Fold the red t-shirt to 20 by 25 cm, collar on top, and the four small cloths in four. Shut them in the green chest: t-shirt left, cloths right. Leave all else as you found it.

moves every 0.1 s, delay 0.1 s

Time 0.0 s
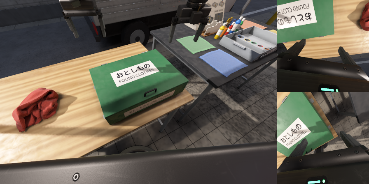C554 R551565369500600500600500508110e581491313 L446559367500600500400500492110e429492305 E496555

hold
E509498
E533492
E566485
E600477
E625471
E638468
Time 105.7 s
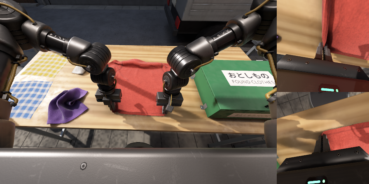C556 R534629303500598479400500503003e584526327 L465629308500598480600500497004e410534327 E500556

hold
R500499498499500500500 L499499498499500500500
R501496496498500501500 L499496494498500501500
R501495491496500501500 L499495489497500501500
R501495486495500500500 L499495484496500501500
R501497483495500500500 L499497482495500500500
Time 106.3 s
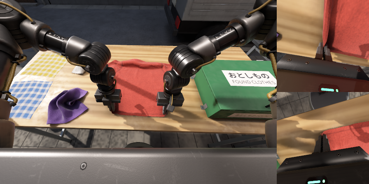C556 R534628301499597477400500503003e585525326 L465628306499597477600500497004e411533326 E500556

R500498482495500500500 L499498481494500500500
R499499481494500501500 L499499479494499500500
R499499479494500501500 L500499478494500500500
R500500477494500500500 L499500476494500500500
R500500477495500500500 L499500477495500501500
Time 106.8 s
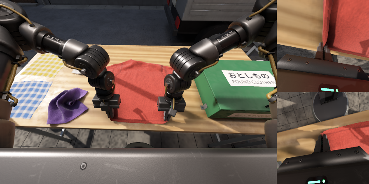C556 R534627292498595468400499503003e586527326 L464627296499595468600500497004e410535326 E500556

R499500481496500500500e496502502 L499500481496500501500
R499499487497500500500 L500500487497500500500
R500500493 L500500494
L500500498
R500500500
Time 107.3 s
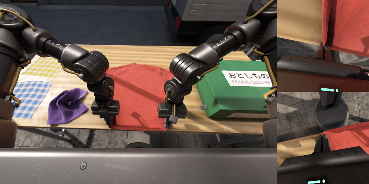C556 R534627284499592462400500503003e584529327 L464627288499593463600500497004e410538327 E500556

hold
hold
R500500497499500500500 L500500498499500500500
R500499494 L500500495498500500500
R500499489497500500500 L500499491497500500500
R499499486496500500500 L499498488496500501500
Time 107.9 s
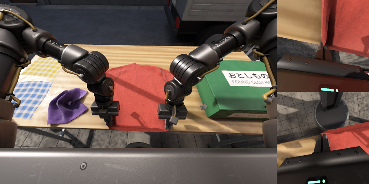C556 R534627282499592461400500503003e584529327 L464627286499592461600500497004e410538327 E500556

R499499484495500500500 L499498486496500501500e502500501
R500498485495500501500 L499499487496500500500e501501500
R500499489496500501500 L500499490497500500500
R500499493497500500500 L500500493
R500500496 L500500497499500500500
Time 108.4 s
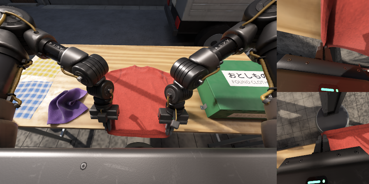C556 R534627276498589454400499503003e585532328 L464627280499589455600500497004e410539327 E500556

hold
hold
hold
R500500500500500500527 L500500500500500500526
hold
hold
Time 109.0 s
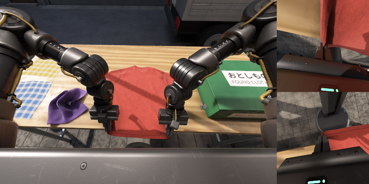C556 R534627275499588453400500503003e584532328 L464627280499589455600500497009e410539327 E500556

hold
hold
hold
hold
hold
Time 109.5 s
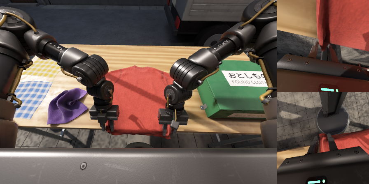C556 R534627275499588453400500503030e584532328 L464627280499589455600500497030e410539327 E500556

hold
R509495502501500500500 L494495501501500500500
R516490505502500500503 L488489504502500500503
R517484507503500500500 L482483508504501500500
R512481508503501500504e516475488 L479479512506502500504
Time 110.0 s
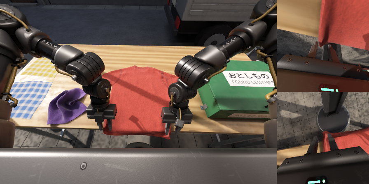C556 R538624276499589455400500503033e588530326 L461624281499590456600500497033e408537326 E500556

R503478509504502500500e505464487 L477475520509503500500
R495477508503504500505e496460486 L477473528510503500504
R489477507503504499500e492465489 L480473534511504499500
R487478507503504499504e493474491 L482474539512504499504
R485481508503503500500e493479493 L486477542512504499500
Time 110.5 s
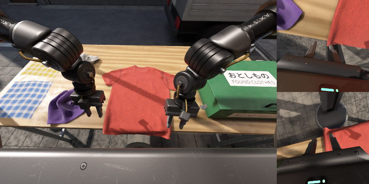C556 R537612281497592460400500508046e591513320 L450611294498596472600500492045e395522318 E500556

R484483508503503500500 L489481542512504499500
R482485507503503500500 L491485542513505499500
R480485507504503500500 L492487543514505498503e492488489
R477486506504503499500 L494489545514506497500e494484488
R474487506504503499503 L495490546514506497500e495485489
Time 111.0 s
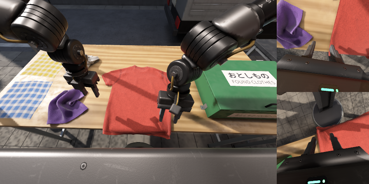C556 R528604284495594466401500513046e585504317 L445602316500600494599499484048e388513310 E500556

R471488506504503500500 L496491548515506497500e494493492
R470490507504503500504 L496492548514505497500e493501496
R471491506503503500500 L498494547513505497500e493504498
R474493505503502500500 L499496542511504498500
R479496503502502500500 L500499532509503498500
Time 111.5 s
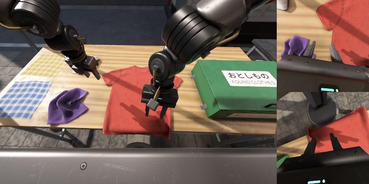C556 R514599287495596473402500519050e572498315 L443598340505598517596499474048e386510307 E500556

R485497502 L501499522507502499500
R492499501501501500500 L501500511
hold
hold
hold
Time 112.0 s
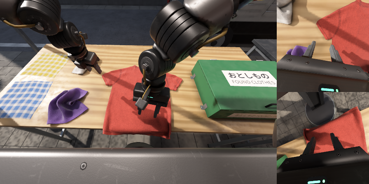C556 R508598288495597475402500520050e566497315 L443598348507597524596501471048e385512307 E500556

hold
R491500501499500500500 L500500504500497500500
R482500501498501501500 L500501509500494500500
R471502502497502501500e478506504 L499503513499490500500
R465504503497503501500e473509504 L499505516499487499500
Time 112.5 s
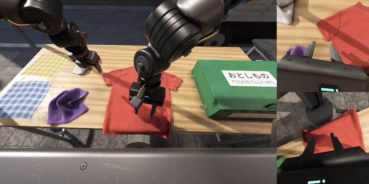C556 R504598288494596473402499521050e564498316 L443598350505597525597501477048e386512308 E500556

R460507503496503502500e470513506 L499508517499485499500
R459510502496503502497 L499511517499484500500
R460512502496503502500 L499514516499483500500
R462515502496503502500 L500517515499483500497
R464517503495504503500 L500519513499483500500
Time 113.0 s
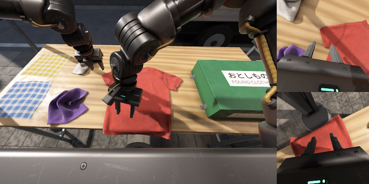C556 R484603290490594467403499526047e549505318 L442604358500597523600499504048e392516313 E500556

R466519502495504503500 L500521511500484500500
R469520502496504502500 L500522509500484500500
R471521501496503502500 L500524507499483500500
R473523501496503502500 L500524505499483500500
R475525501496503502500e482525502 L500525503499484500500
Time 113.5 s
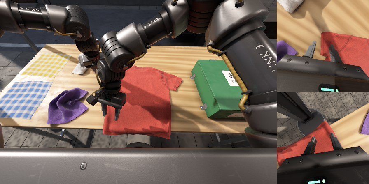C556 R467613291485590460405498532047e537519322 L442615363493598520594500534045e398523320 E500556

R479527501498503502500 L500525502500489500500e508515507
R483527500 L500525500500495500500e504514505
R488523500 L500520500e502513504
R492518500500500500500 L501516499e501511503
R497511500 L500509500500500500500e500505501
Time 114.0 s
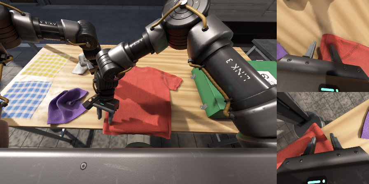C556 R458626291482589458406498535047e528530322 L442627364491598519589500546045e402531323 E500556

R500504500
hold
hold
hold
R500500500
R500501500 L501501500
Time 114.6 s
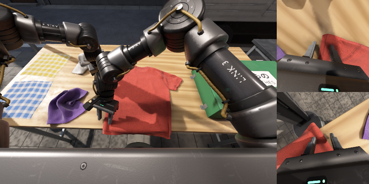C556 R458627291482589458406498535047e526532322 L442628364491598519589500546045e402532324 E500556

R500502499 L501502500
R499502498 L500503500
R501502498500500500488 L501502501500500500488
R503501498 L503501502
R505500498500500500477 L505500503500500500477
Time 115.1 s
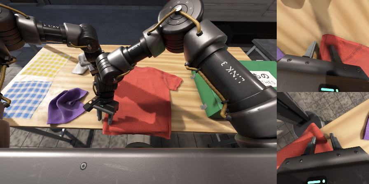C556 R458628290482589458406498535039e526533322 L442629364491598519589500546043e403533324 E500556

R506499498 L506499503
R506500498500500500490 L505500503500500500490
R506502497 L505501503
R505503497500500500493 L505502503500500500494
R506503497500500500493 L506503503500500500494
